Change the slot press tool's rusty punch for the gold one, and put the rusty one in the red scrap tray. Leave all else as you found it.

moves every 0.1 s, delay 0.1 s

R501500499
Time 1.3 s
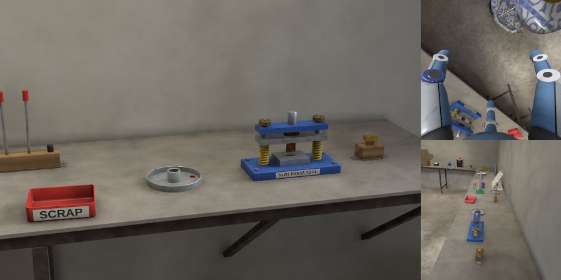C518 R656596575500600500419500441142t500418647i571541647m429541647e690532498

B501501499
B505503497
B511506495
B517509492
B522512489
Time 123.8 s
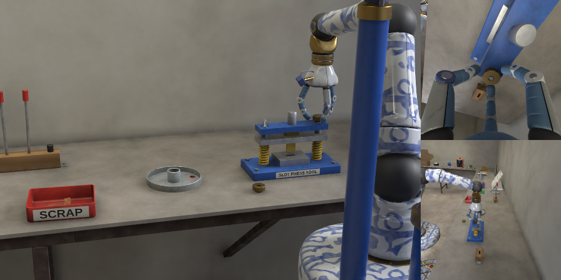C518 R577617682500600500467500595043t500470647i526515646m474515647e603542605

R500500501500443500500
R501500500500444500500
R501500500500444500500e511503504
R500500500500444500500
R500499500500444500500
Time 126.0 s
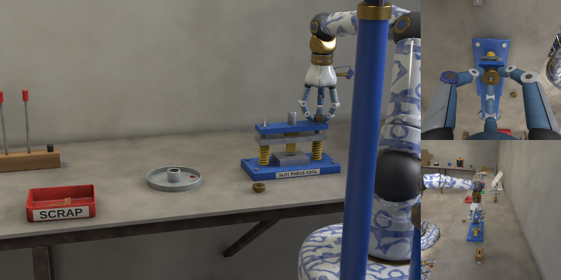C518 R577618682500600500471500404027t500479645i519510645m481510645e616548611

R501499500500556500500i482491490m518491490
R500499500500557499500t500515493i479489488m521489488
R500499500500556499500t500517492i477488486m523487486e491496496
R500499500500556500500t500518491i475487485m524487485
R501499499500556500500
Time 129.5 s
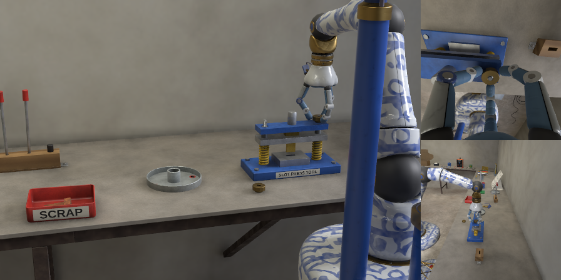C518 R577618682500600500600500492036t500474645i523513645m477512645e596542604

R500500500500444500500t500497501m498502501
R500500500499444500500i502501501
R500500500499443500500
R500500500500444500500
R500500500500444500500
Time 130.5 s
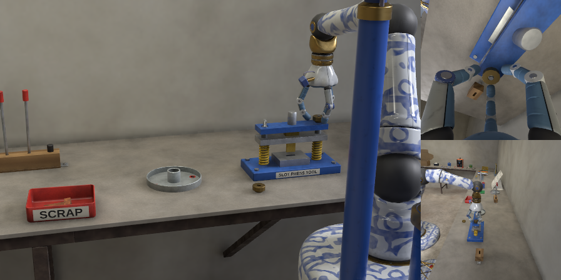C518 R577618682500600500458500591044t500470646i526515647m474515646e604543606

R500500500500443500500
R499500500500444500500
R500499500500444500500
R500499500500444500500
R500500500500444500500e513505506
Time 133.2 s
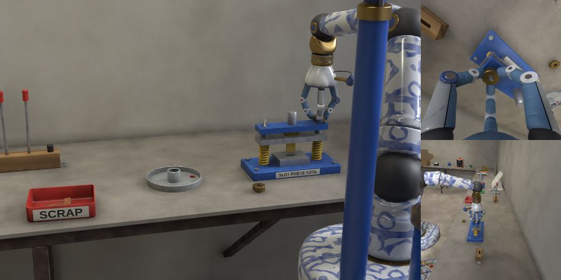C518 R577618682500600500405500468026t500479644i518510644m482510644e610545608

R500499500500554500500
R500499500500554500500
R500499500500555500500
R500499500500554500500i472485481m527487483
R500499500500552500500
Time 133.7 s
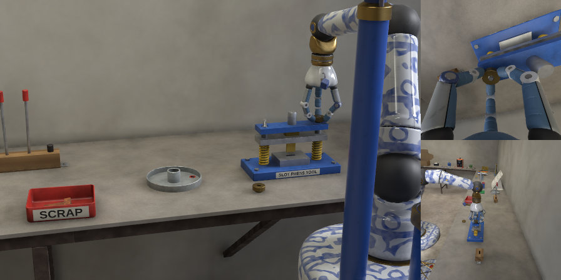C518 R577618682500600500422500563026t500478644i519510645m482510644e605543606

R500499500500544500500e497499499
R500499500500536500500
R500499500500532500500
R500499500500531500500
R500499500500530500500
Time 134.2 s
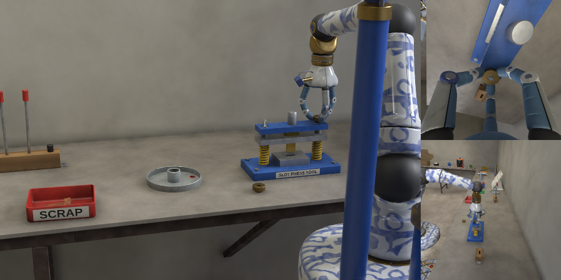C518 R577618682500600500490500599026t500478644i518510645m482510644e602543606

R500499500500530500500
R500499500500530500500
R500499500500531500500
R500499501500531500500
R500499501501530500500
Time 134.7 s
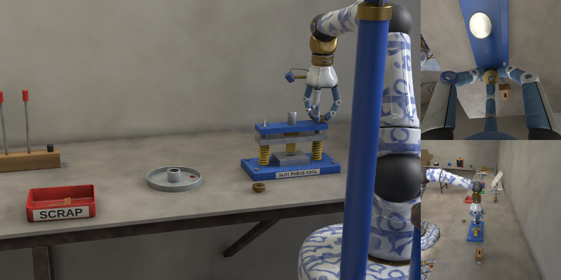C518 R577618682500600499544501590026t500478644i518510645m482510644e600542605

R500499501501530500500
R500499500500531500500
R500499501500531500500
R500499501500530500500i470489481
R500499500500530500500t500515493i475496487m518486488
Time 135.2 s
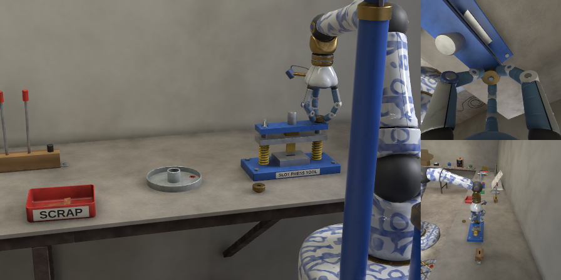C518 R577618682500600500586500552025t500479644i520506644m484513644e597542604

R500499500500531500500i473498487m517483488
R501498500500531500500t500516492i470498485m518478486
R501498500500530500500t501519490i466499482m519474482
R501498500500523499500t501519490i466503483m517471483
R501499498500489500500t501519490i467506483m515468482
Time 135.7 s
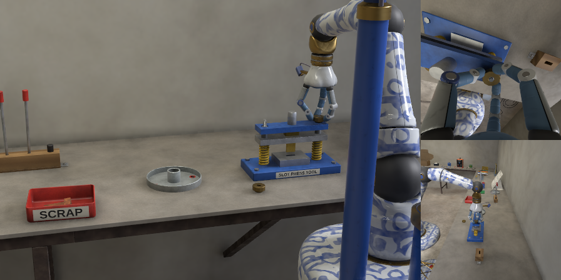C518 R577618683499600500600501499025t500480644i519499643m489520643e595542604

R500499497t501518490i468509484m515466482
Rt501518490i469509484m516466481
Rt501518490i470509485m518466481
Rt501518490i469510484m518465480
R500499499500500500500t501518491i469511485m517464480
hold
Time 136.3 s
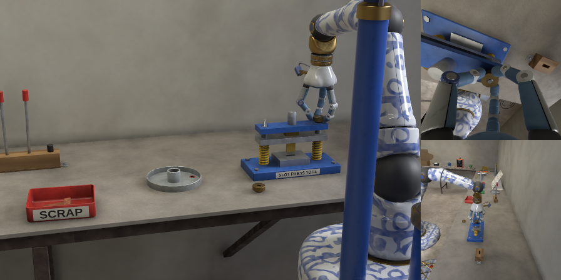C518 R577618683500600500600500508023t500480644i516501643m485518644e595542605

Rt501518490i470511485m517462479
hold
R500499499
Rt501518490i471512486
hold
hold
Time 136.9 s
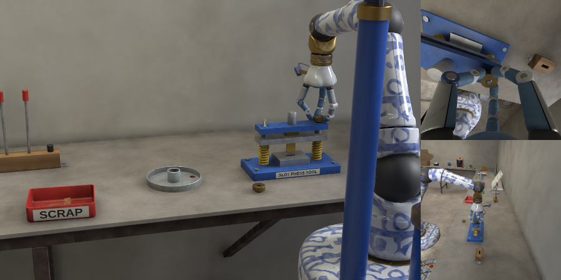C518 R577618684500600500600500509023t500481644i514501643m483518645e595543605

R500499499500500500500
hold
hold
R498500498t501521489i483499490m520465478
Rt501523488i504492503
Rt501522489i503479497m520470480
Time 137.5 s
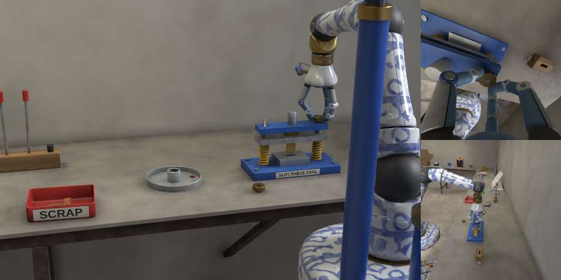C518 R578618684500600500600500509027t500478645i492518634m482514645e595543606

Rt500516493i501492500m519478486
R496501496t500505498i501497500m505494498
R496501494500500501500t500500499i500501499m499501500
R497501494t500499500i501501500m498500500
R498499495t500498500m497499500
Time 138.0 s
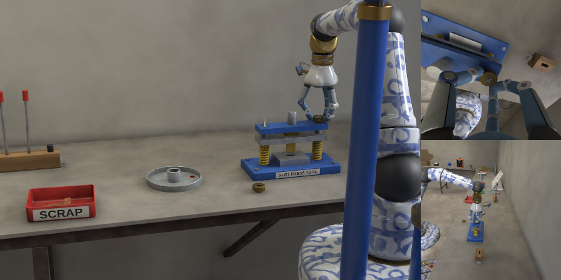C518 R577618683500600500600500508029t500476645i493519635m482516645e596542604

R499494498t500498500i502501500m497499500
R499487499499498500500t500499500
R497476498500493500500t500501500
R493469494500487500500t500498501i516501507m497501501
R484471483500479500500t500495501i523502510m495501501
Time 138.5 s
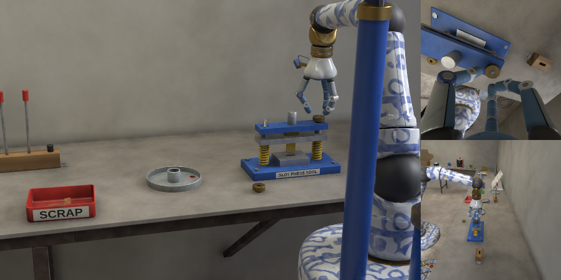C518 R576610682499600500599501515032t500475645i495520634m479515645e595541603

R474479473500472500500t500494501i525499510m495501501
R466491465500465500500i518498506m496500501
R462502462499459500500i512497503
R460511461499455500500i507498501
R461518461500454500500m499500500
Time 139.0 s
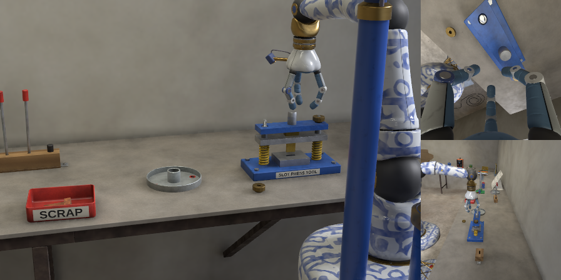C518 R560605665500600500572500570045t500469646i524517646m473516647e594537592

R463524463500453500500i503499501
R465528465499453500500
R468533468499454500500t500499500
R471538470500455501500
R475543473500457501500
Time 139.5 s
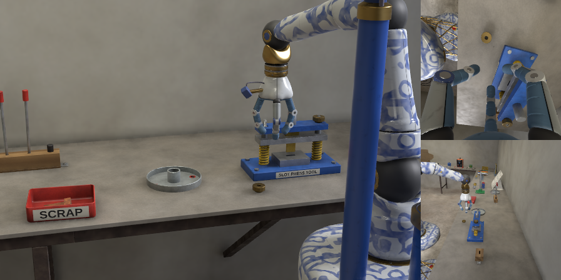C518 R541620646501600500493500600048t500468646i528516647m473516647e591535585

R479545478499460500500
R485544485499467500500
R491539491500475501500
R496527496500484501500
R498516498500491501500
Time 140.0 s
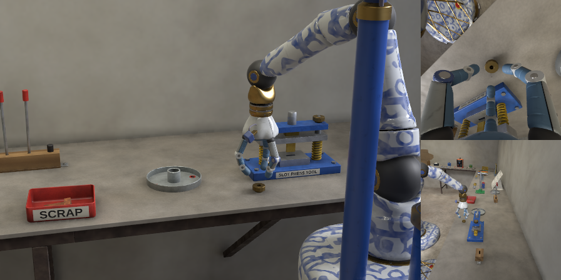C518 R533642637500600500437500578048t500468646i528516647m472516647e587538592

R500507500
R500501500500499500500
hold
R500500500
Rt500502501i498499500m501499500
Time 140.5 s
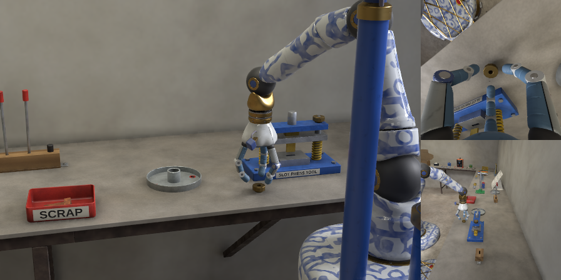C518 R533645637500600500433500574048t500468646i528516647m472516647e586538594

R501502502500499500500t500503499i494497498m505497498
R501506504500497500500t500501500i499499500m501499500
R501512504500495500500e501504511
R501516502500495500500
R500514500500497500500i501501500
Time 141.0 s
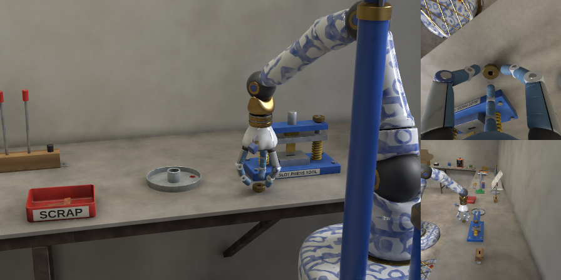C518 R533649638500600500429500570044t500470646i526515647m474515646e586540597

R500509500t500502500i497498500m503499500
R500504500t500504500i495497500m504498500
Rt500504500m504498500
Rt500504500i495497500m504497500
Rt500504500i495497500m504497500
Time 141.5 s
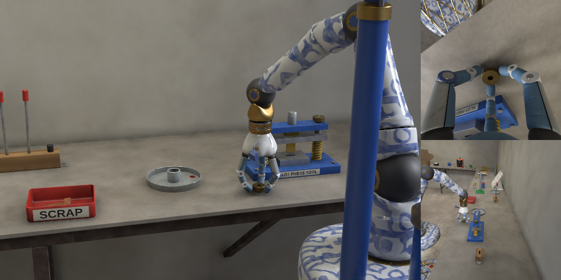C518 R533652638500600500428500569036t500473646i522512647m477513647e586541600

Rt500504500i495497500m504498500
Rt500504500i497499500m505498500
Rt500501500i497499499m502499499
Rt500506498i490494495m509495496
Rt500511495i484490491m515491492
Rt500510496i486492493m513493494
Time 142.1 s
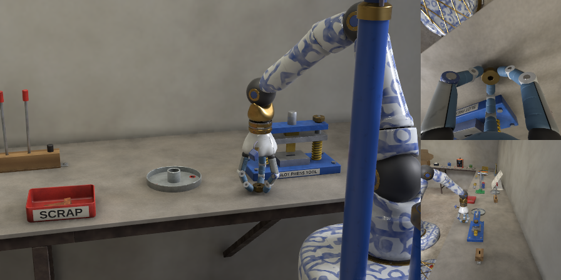C518 R533652638500600500428500569029t500476647i519511647m481511647e586541600

R500498500500499500500i487493494
R500493500500497500500
R501486500500492500500
R501475501500481500500
R501465503500468500500m513493494
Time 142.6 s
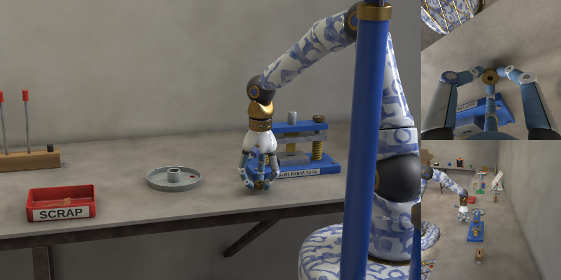C518 R533650638500600500424500565027t500477646i518510647m481510646e587540598

R501460506500458500500t500511495i485492492m515492492
R501460509500453500500t500512494i483491491m516491491
R502462512500451500500t500513494i482490490m517490491
R503464514500449500500
R503468518500449499500
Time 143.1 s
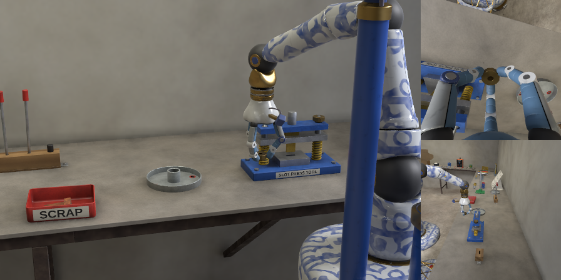C518 R534629642500600500400500495027t500477646i518510646m482510646e592537593

R503470521500449499500
R504473524499450500500e509507520
R505475527500450500500
R506480533500450500500
R506484535500450500500
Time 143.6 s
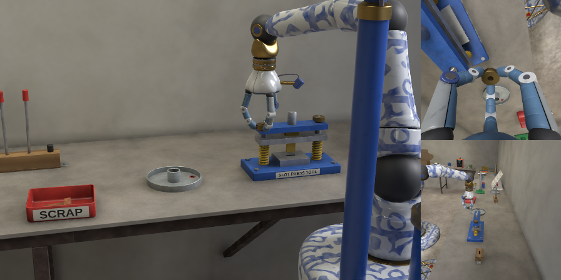C518 R536614654500600500444500417027t500477646i518510646m481510646e596540600

R506491536500456500500
R506497534501463500500
R503504523501475500500
R502507512500485500500
R501504505500493500500
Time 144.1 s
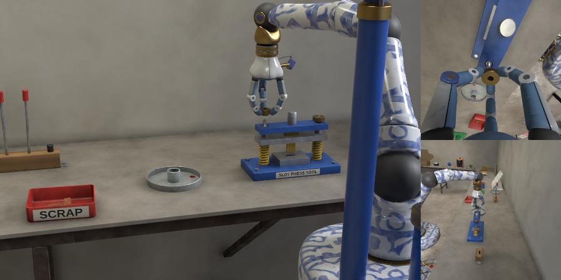C518 R538610671500600499514499401027t500477646i518510646m481510646e598548615

hold
R500500499501500500500
hold
hold
R500499500t500514494i481490490m518490490
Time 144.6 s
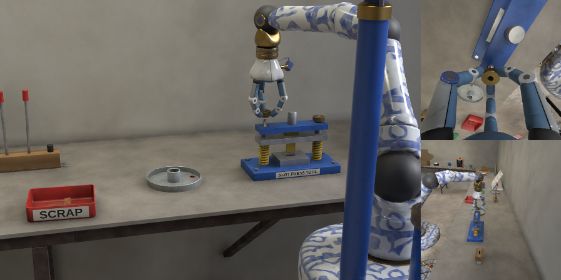C518 R539611672500600500520500402027t500477646i518510646m481510646e598549616

Ri480489489m519489489
R500500499t500515494
R500502499
R500505500
R501508500
R501510500
R500510500
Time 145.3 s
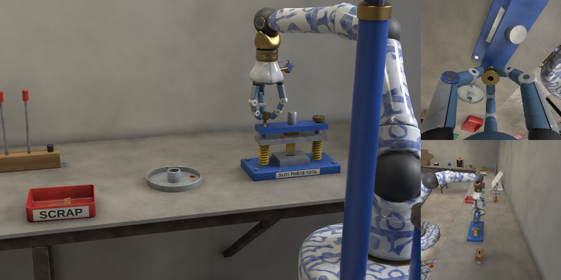C518 R539614672500600500520500402026t500477646i518510646m482510646e598549616

R500508500
R500505500500502500500
R500501500500511500500
R500500500500522500500
R500501500500537500500
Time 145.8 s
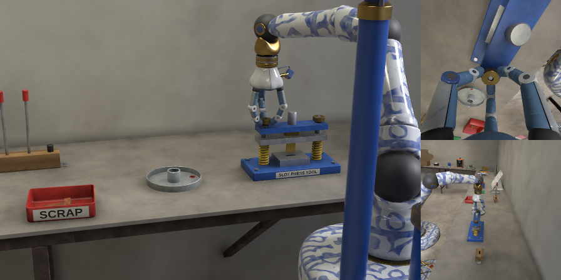C518 R539617672500600500514500401026t500478646i518509646m482511646e598549616

R500501500500550500500
R500500500500555500500i479491489m518487489
R500500500500556500500
R500500500500556500500
R500500500500556500500
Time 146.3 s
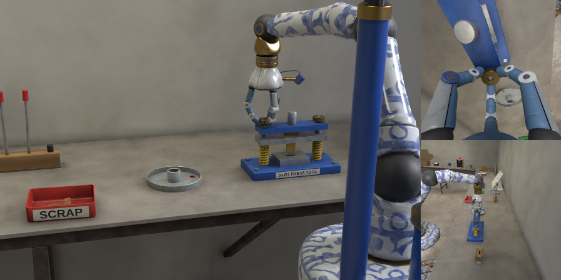C518 R539617672500600500433500426026t500478646i518509646m482511646e594547612

R501500500500557500500
R501500500500557500500e495499496
R501500500500556500500
R501500500500556500500
R500500500500556500500
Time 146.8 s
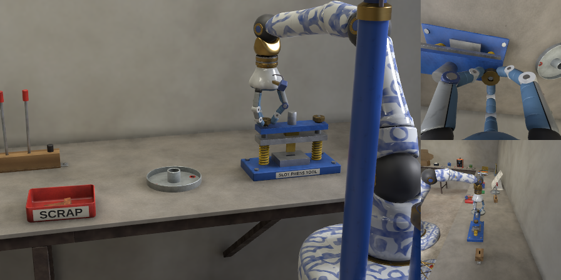C518 R539617672500600500402500520026t500478646i518510646m482511646e590545609

R501500500500557500500
R501500500500557500500t500514493i479491489
R501500500500557500500
R501500500500557500500
R501500500500556500500
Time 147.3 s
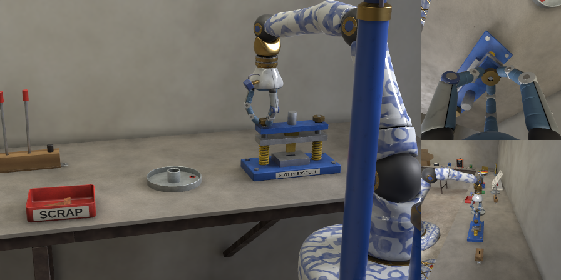C518 R538617672500600500469500595026t500478646i518510646m482511646e586544606

R501500500500556500500
R501500500500556500500i478492489m518486489
R501500499500556500500
R501500499500556500500
R501500499500556499500
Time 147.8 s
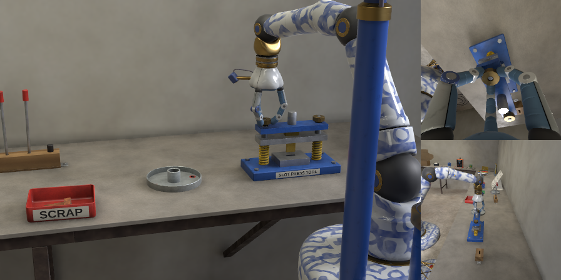C518 R539617672500600500566500575026t500478646i518510646m482511646e582544604

R501500499500557500500
R501500499500557500500
R500500499500554500500
R500500499500544500500
R500500499500530500500t500511495i484494492m514490492
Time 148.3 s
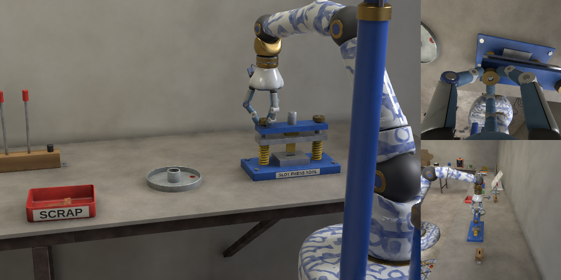C518 R539617672500600500598500481026t500478646i517510646m481510646e579544602

R500500499500516499500t500504499i494498498m505497498
Rt500499500i501500500m500501500
Rt500499500i501501500m499501500
R500500500500498500500t500498500i501501500m498500500
R500500500500489500500t500498500i501501500m498501500
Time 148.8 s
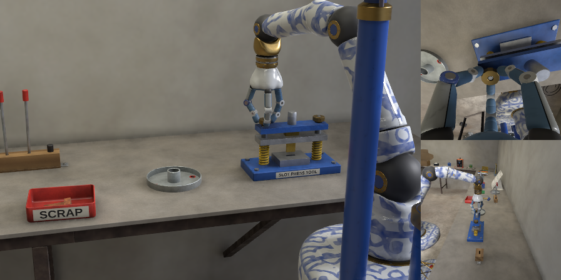C518 R539617672500600500589500454030t500476646i520510647m480511646e578544601

R500500500499478500500t500494500i505504500m494503500
R500500500499463500500i507505499e508500505
R500500500500450500500t500497500i505504499m496503500
R501500500500445501500i503502500
R500500500500444501500
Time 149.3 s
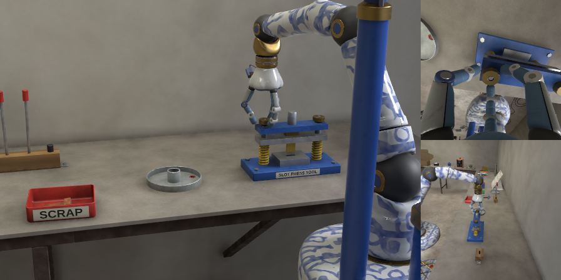C518 R539617672501600500600499505043t500470646i525515646m475514646e580544603

R500500500500444500500
R500500500500444500500
R500500500500444500500
R500500500500443500500
R500500500500443500500
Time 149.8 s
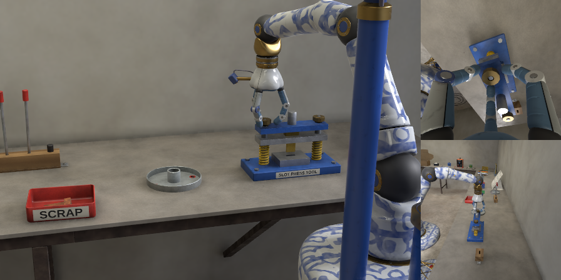C518 R539618672500600500547500588044t500470646i527516647m474515646e583544604

R500500500499444500500
R500500500499444500500
R500499500500444500500
R500499500500444500500
R500500500500444500500
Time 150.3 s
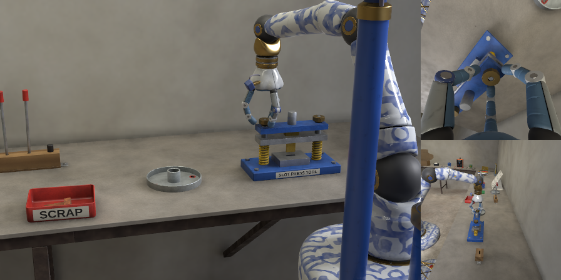C518 R539618672500600500447500585044t500470646i527516647m474515646e586544607

R500500500500444500500e510503507
R500500500500443500500
R501500500500444500500
R500500500500443500500
R500500500500444500500
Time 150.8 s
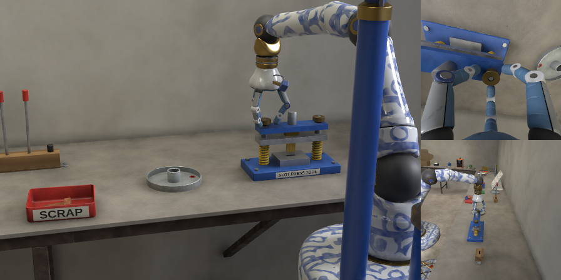C518 R539618672500600500400500496044t500470646i527516647m474515646e591546610

R500500500500444500500
R500500500500444500500
R500500500500444500500t500502500i498499500m502499500
R500500500500443500500t500501500
R500499500500446500500t500506498i491495497m508495497
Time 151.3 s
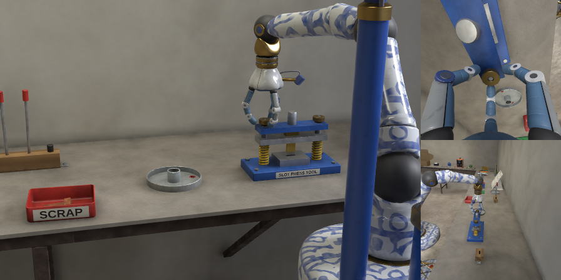C518 R539618672500600500453500412044t500470646i526515647m474515646e595548613

R500500500500457500500t500502500i497498500m502499500e509506509
R500500500500469500500t500504499i495497498m505497498
R501500500500484500500t500507498i491494497m509495497
Rt500514495i483490492m517490492
Rt500513495i484490492m517490492
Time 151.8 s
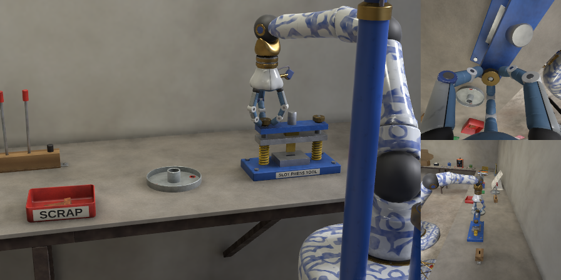C518 R539618672500600500520500402030t500476645i520511645m480511645e599550617

Ri484491492m517491492
hold
hold
R500499500500511500500
R500499500500523500500i484492492
R500500500500538500500
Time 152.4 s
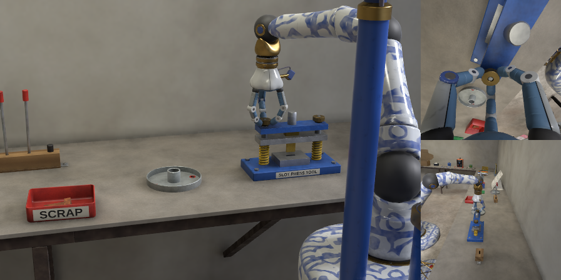C518 R539618672500600500509500400027t500478644i519510645m482511645e599550616

R500500500500549500500
R500499500500555500500
R500499500500556500500
R500499500500557500500
R500500500500556500500i482493491m516489491
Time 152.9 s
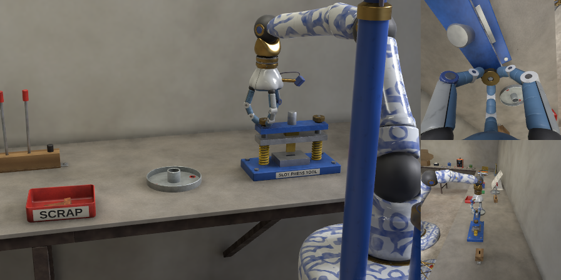C518 R539618672500600500426500433027t500478644i519510645m482511645e594547612

R500499500500556500500
R501499500500556500500
R501500500500557500500
R501499500500556500500
R501499500500556500500
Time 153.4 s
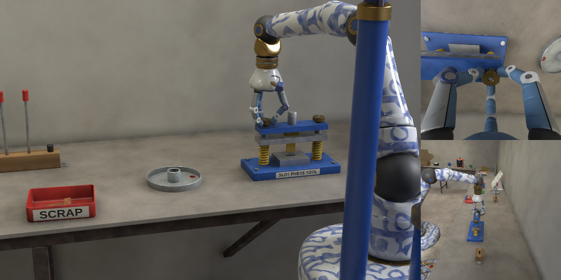C518 R539618672500600500405500531026t500478644i518510645m482511645e589545608

R501499500500556500500
R501499500500557500500
R501499500500557500500
R501499500500556500500e496500498
R501499500500556500500
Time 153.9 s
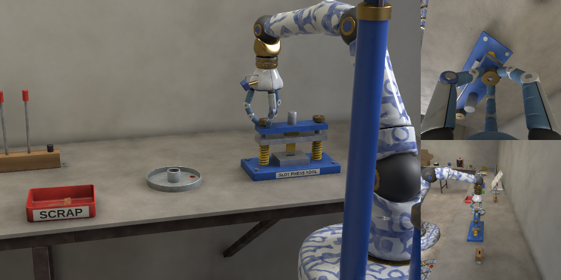C518 R538618672500600500479500598026t500478644i519510645m482511645e585544606

R501499500500556500500
R501499499500557500500i482494491
R501499499500556500500
R501499499500556500500
R501499499500557500500
